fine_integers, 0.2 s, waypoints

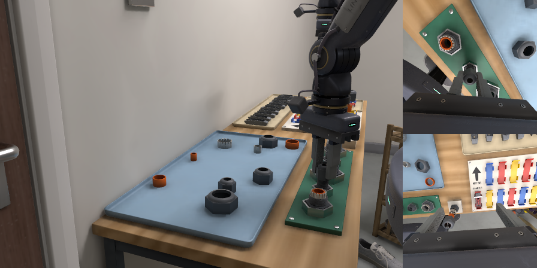R 372 -404 1056, 1 0 -100, 0 -100 0, 110. L 301 72 884, 0 -1 -100, 78 -62 0, 26. Base. Camera 240 806 1164, 39 -88 -28, -91 -41 -1
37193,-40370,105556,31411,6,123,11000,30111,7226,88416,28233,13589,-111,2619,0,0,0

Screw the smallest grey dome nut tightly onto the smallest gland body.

37191,-40368,105556,31409,6,122,11000,30074,7231,87770,28232,13573,-102,1634,9,-10,1
